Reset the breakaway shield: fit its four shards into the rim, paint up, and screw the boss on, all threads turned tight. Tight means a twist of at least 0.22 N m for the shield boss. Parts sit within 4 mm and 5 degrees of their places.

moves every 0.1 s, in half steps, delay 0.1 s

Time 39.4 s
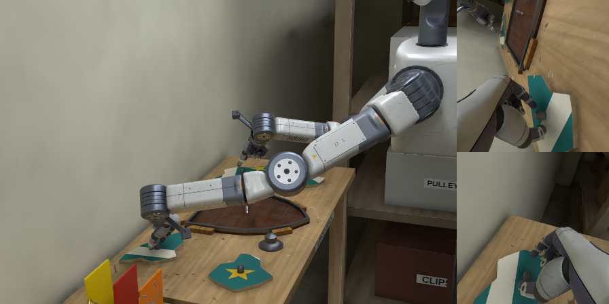C519 R507681748453586518536500593027t515517625i515576625m506543574r490540566l479539559e600655731 L447689614455585527448500415016t515475624i515433626m506456574r490460566l479461560e530629581

Lt500495500i500506500
Lt500495500i501507500
Lt500495500i501508500
Lt500495500i501508499
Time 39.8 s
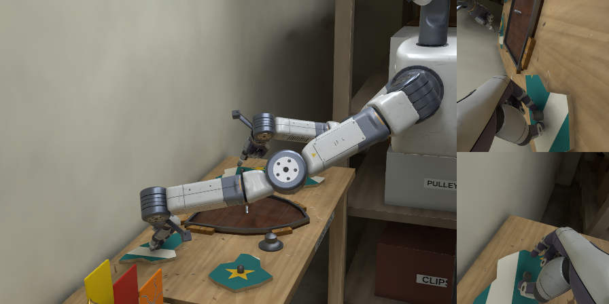C519 R507681748453586518536500593027t515517625i515576625m506543574r490540566l479539559e600655731 L447690614455585527448500415008t515470625i515438626m506456574r490460566l479461560e530629581

Lt500499500i501504499
Lt500495498i501508497m500500498r500500498l500500499
Lm500500497r500500497l501500497
Lt501492498i502509498
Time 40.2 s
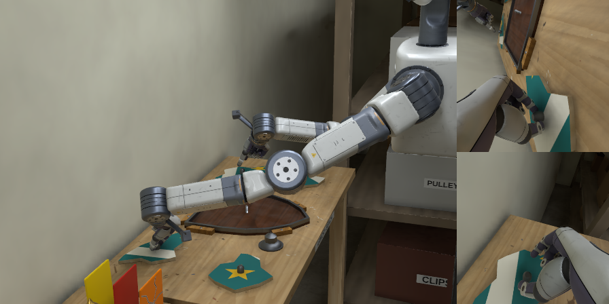C519 R507681748453586518536500593027t515517625i515576625m506543574r490540566l479539559e600655731 L447690614455585527448500415007t515470624i516441626m506456573r490460565l479461559e530629581

Li501508498m500500497r500500497
Lt500493499m500500497r500500497l500500498
Lm500500497
hold
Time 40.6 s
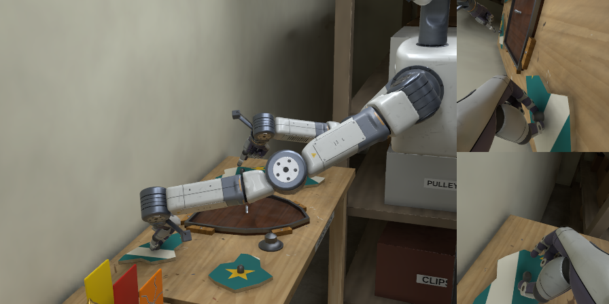C519 R507681748453586518536500593027t515517625i515576625m506543574r490540566l479539559e600655731 L447690614455585527448500415006t515470625i516441626m506456569r490460561l479461556e530629581

L500492500t501493498m500500498r500499498l500499499
L502472503500498500500
L507458507500488500500t501494498i501507498l500499499
L517454510500476500500
L525456515500466500500
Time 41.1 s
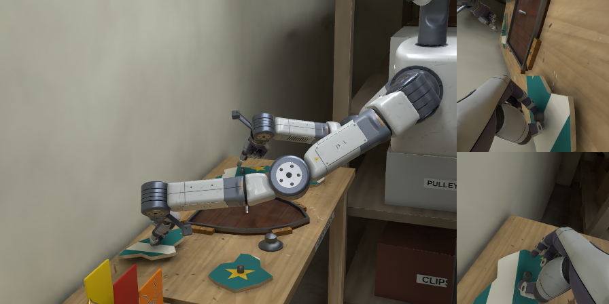C519 R507681748453586518536500593027t515517625i515576625m506543574r490540566l479539559e600655731 L448684614454586524452499412007t515470624i516441626m506456568r490459560l479460555e536635574

L532460522500456500500r500500501
L537466530502448499500
L545470534503442501500
L548472538503440501500
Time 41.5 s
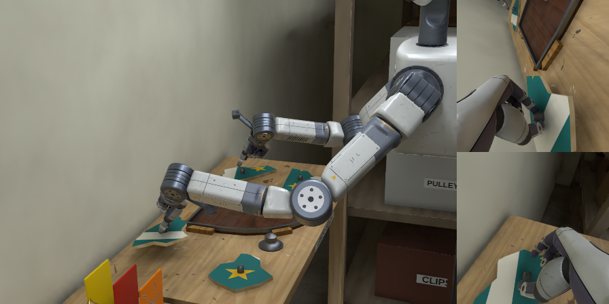C519 R507681747453586518536500593027t515517625i515576625m506543574r490540566l479539559e600655731 L454677618449586508482499402007t515470624i516442626m506456568r490459561l478460554e548646564

L551480540501440502500t500493499
L551484543500440500500r499499499
L551490543502438499500
L549492539503438501500e535550551
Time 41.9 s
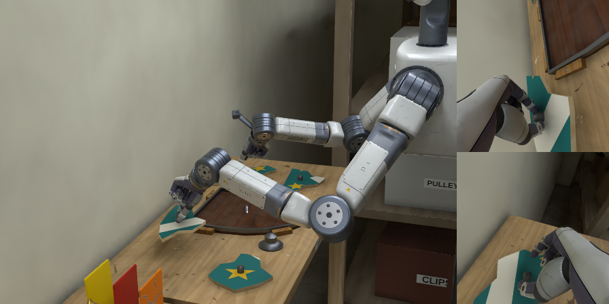C519 R507681747453586518536500593027t515517625i515576625m506543574r490540566l479539559e600655731 L464673625450586487524499403007t515470625i516442626m506456568r490459560l478460554e557653564

L549496539501438502500
L549496537500438500500
L548498538500438500500
L548502538500438500500
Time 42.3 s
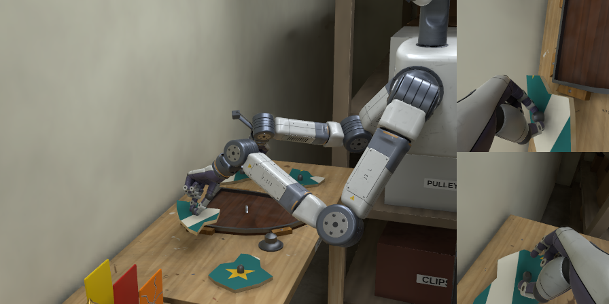C519 R507681748453586518536500593027t515517625i515576625m506543574r490540566l479539559e600655731 L475672632459586469562501422007t515470625i516441626m506456568r490458560l478460554e563663579

L548502538497438499500
L548504538497438499500e506508580
L546506539499438498500e483492557
L546510536499438498500e478488553
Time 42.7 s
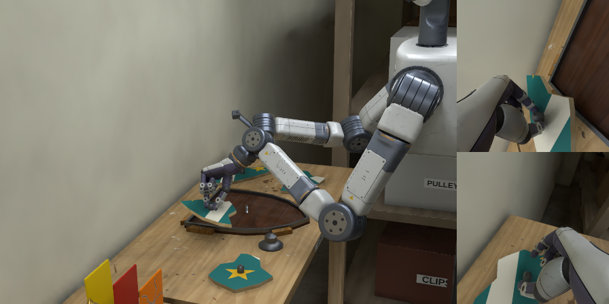C519 R507681748453586518536500593027t515517625i515576625m506543574r490540566l479539559e600655731 L485673639476586454589501455007t515470625i516441626m506456568r490458560l478460554e565665594

L543512531497440499500e490492567
L544514533500442500500e506496580
L545522534500450500500t501492498
L545534534500462500500
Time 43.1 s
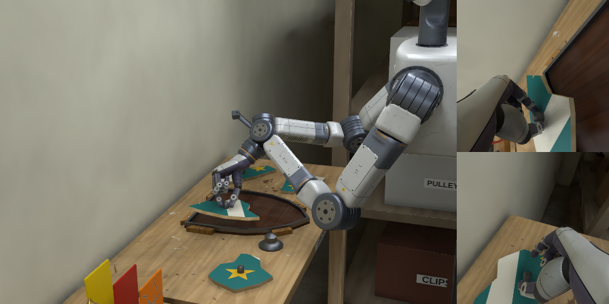C519 R507681747453586518536500593027t515517625i515576625m506543574r490540566l479539559e600655731 L495675646497586449600501495007t515470625i516441626m506456568r490458560l478460554e565664607

L537540526499478498500
L522540514499490498500
L508528504
L503516501
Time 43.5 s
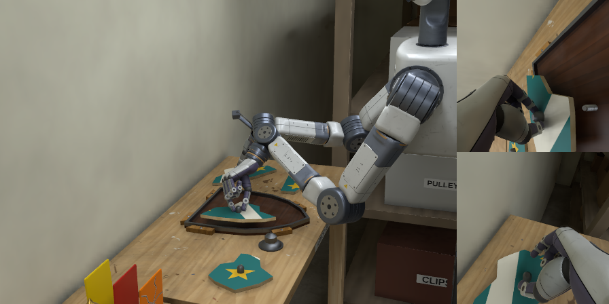C519 R507681748453586518536500593027t515517625i515576625m506543574r490540566l479539559e600655731 L501683650504586448600500509006t515470625i516441626m506456568r490458560l478460554e569665612

hold
hold
R500502500t500502500i500499500
R499516498t500505500i500495500 L500500500
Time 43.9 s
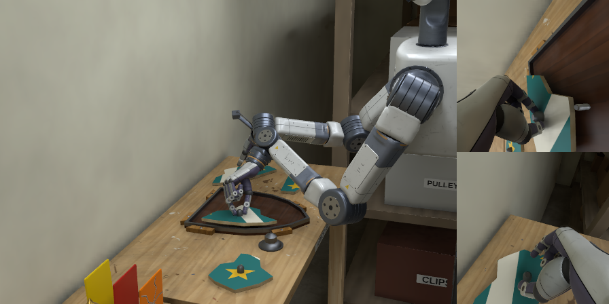C519 R507681748453586518536500593027t515518625i515576625m506543574r490540566l479539559e600655731 L502684650504585448600500509006t515470625i516441626m506456568r490458560l478460554e569665612

R499530498 L503502501500498500500
R501536497t500505500i500495500 L503504501
R499534498t499505500i499495500 L501506502
R500528500t499505500i499495500 L500510500
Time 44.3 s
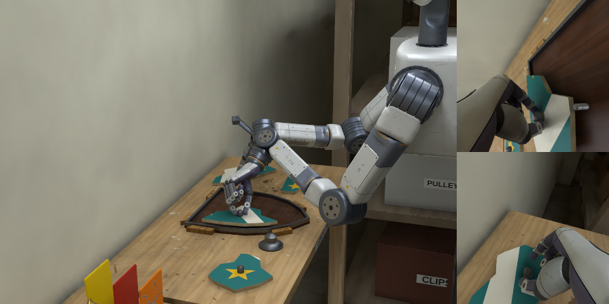C519 R507687747453586518536500593019t515523625i515570626m506543574r490540566l479539559e601656729 L502684650505585448600500510006t515470625i516441626m506456568r490458560l478460554e570665612

R500522500t500505500i500495500 L500512500
Rt500505500i500494500 L502512496500498500500
Rt500505500i500494500 L503512493
Rt499505500i500494500 L503510493
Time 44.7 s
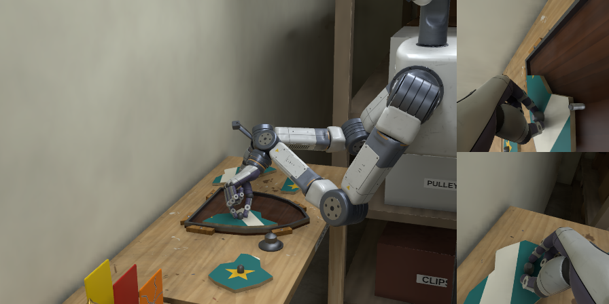C519 R507690747453586518536500593010t516529625i515564626m506543574r490540566l479539559e601656728 L502687650505585448599500510006t515470625i516441626m506456568r490458560l478460554e571666612

Rt500506500i501494500 L501508494
Rt499506499i500498499
Rt499502499i500497499 L500502500
Rt500506498i501493498m500500499r500500499
Ri501492498m500500497r500500497l500501498
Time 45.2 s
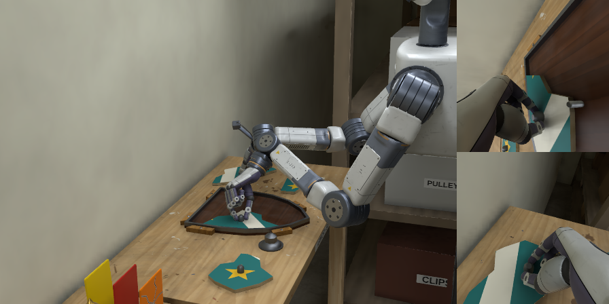C519 R507690747453586518536500593006t516532625i515561626m506544574r490540566l479539559e601656729 L502688649505586448599500510006t515470625i516441626m506456568r490458560l478460554e571666611

R500502500l501500497
Ri501494499m500500497r500500497
Rm500500497r500500497l500501498
Ri501494498m500500497
Rm500500497l500501499
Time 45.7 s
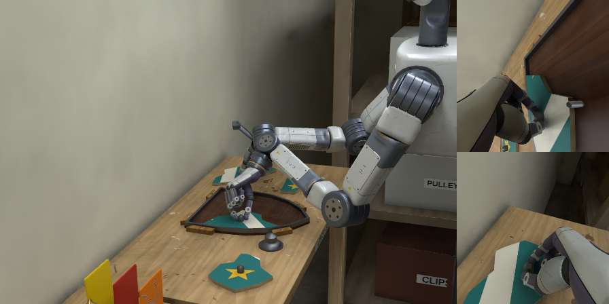C519 R507690747453586518536500593006t516532625i516560626m506544569r491540561l479540555e602657729 L502688649505585448599500510006t515470625i516441626m506456568r490458560l478460554e571666611

Rr499501498l500500499 Lt501496499i500503499
L500500500t501500500i500501500
Lt500502500i500498500
L500498500t500504500i500496500
L498484497501500502500t500510500i499487499m500500502r500501502l500500501
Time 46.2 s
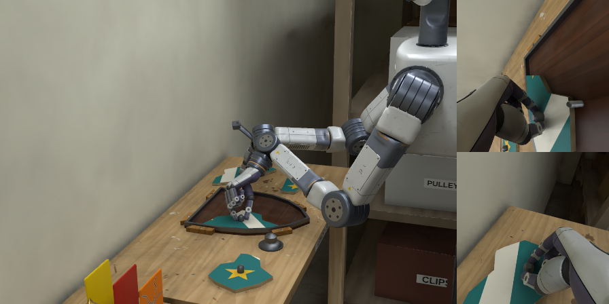C519 R507690747453586518536500593005t516532625i516561626m506544568r490541560l478540555e602657729 L503687649505585448599500510009t515472625i516440626m506456568r490458560l478460554e571666611

L497464492503498501500t500515500i499481499r500500502l500501502
L495448482516496502500t500509499i499486499m500500502r500500503l501502503
L490442468535490505500m500500502r500500502l501501503
L489444452550486509500i501500500m500501504r500500502
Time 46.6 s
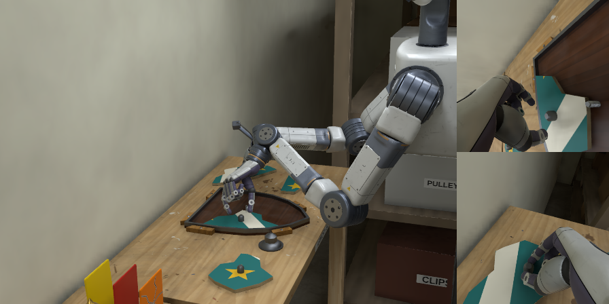C519 R507690747453586518536500593005t516532625i516561626m506544568r490541560l478540555e602657729 L502679646505591459599501514029t515483624i515423625m506456570r490459563l479461557e571667609

L486450440557482512500t500499500i500501500r500500502l500500502e522516458
L485456432559482513500m500500503r500500502
L485464428559484515500l500500501e531516443
L484470419559488515500r500501501e527514409
